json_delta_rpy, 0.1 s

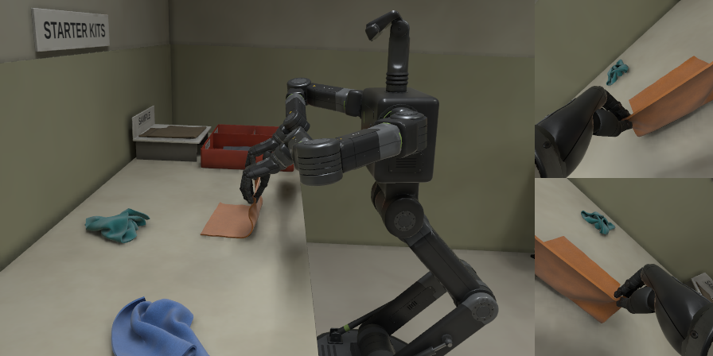R 426 -117 125, 14 1 -99, 99 6 14, 0, tips 14 39 126, 26 50 126, 4 55 127, -13 47 122, -28 49 109. L 428 114 125, 14 -1 -99, -99 8 -14, 0, tips 15 -38 126, 22 -50 126, 4 -53 127, -12 -47 121, -28 -49 109. Base. Camera 375 1477 602, 1 -96 -29, -100 -2 4

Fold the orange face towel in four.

{"right": {"position": {"x": -5.9, "y": 0.0, "z": -2.6}}, "left": {"position": {"x": -5.8, "y": 0.1, "z": -3.0}}}
